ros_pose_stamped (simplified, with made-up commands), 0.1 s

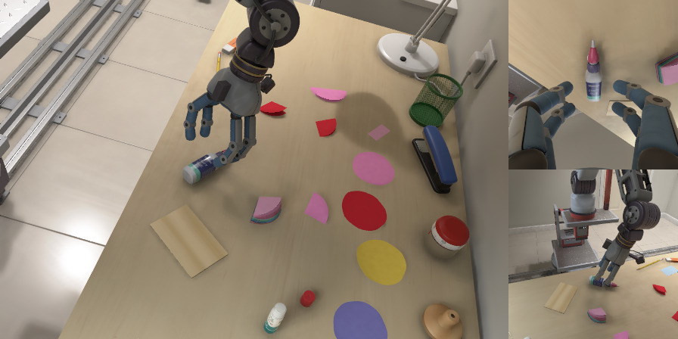R 872 -69 66, -18 -29 -94, 84 -54 0, 57, tips 18 -36 147, 18 37 147, -18 37 147, -18 -37 147. Camera 967 -624 678, -1 65 -76, 96 23 18
pose: {position: {x: 0.8717, y: -0.0688, z: 0.0664}, orientation: {x: 0.865, y: 0.471, z: -0.152, w: 0.084}}
gripper: {position: 0.0567}
thumb: {thumb_x: 0.0184, thumb_y: -0.0361, thumb_z: 0.1466}
index: {index_x: 0.0184, index_y: 0.0365, index_z: 0.1467}
middle: {middle_x: -0.0184, middle_y: 0.0365, middle_z: 0.1467}
ring: {ring_x: -0.0184, ring_y: -0.0365, ring_z: 0.1467}

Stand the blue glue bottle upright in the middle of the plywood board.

pose: {position: {x: 0.8670, y: -0.0767, z: 0.0388}, orientation: {x: 0.865, y: 0.471, z: -0.152, w: 0.084}}
gripper: {position: 0.0476}
thumb: {thumb_x: 0.0184, thumb_y: -0.0311, thumb_z: 0.1466}
index: {index_x: 0.0184, index_y: 0.0315, index_z: 0.1467}
middle: {middle_x: -0.0184, middle_y: 0.0315, middle_z: 0.1467}
ring: {ring_x: -0.0184, ring_y: -0.0315, ring_z: 0.1467}
